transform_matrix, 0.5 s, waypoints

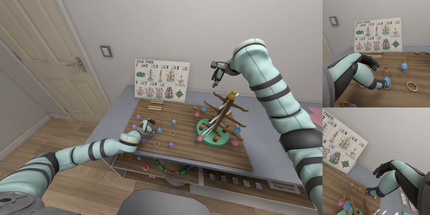R 600 -158 307, 14 16 -98, 98 -17 11, 40, tips 12 13 104, 20 66 106, 5 66 105. L 455 116 79, 40 -57 -72, -89 -43 -15, 40, tips 13 -13 104, 20 -66 105, 5 -65 105. Base. Head 10 41. Camera 112 15 583, 70 13 -70, 17 -99 -1
right matrix: 0.145 0.979 0.140 0.600 0.973 -0.167 0.160 -0.158 0.180 0.113 -0.977 0.307; gripper: 0.040; thumb: 0.012 0.013 0.104; index: 0.020 0.066 0.106; middle: 0.005 0.066 0.105
left matrix: 0.222 -0.891 0.397 0.455 -0.696 -0.430 -0.575 0.116 0.683 -0.149 -0.715 0.079; gripper: 0.040; thumb: 0.013 -0.013 0.104; index: 0.020 -0.066 0.105; middle: 0.005 -0.065 0.105
base: 0.000 0.000 0.000
head: 0.167 0.709

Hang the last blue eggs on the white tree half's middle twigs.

right matrix: 0.462 0.882 0.090 0.598 0.877 -0.470 0.097 -0.056 0.128 0.034 -0.991 0.233; gripper: 0.041
left matrix: 0.235 -0.861 0.452 0.455 -0.675 -0.479 -0.561 0.112 0.699 -0.173 -0.694 0.046
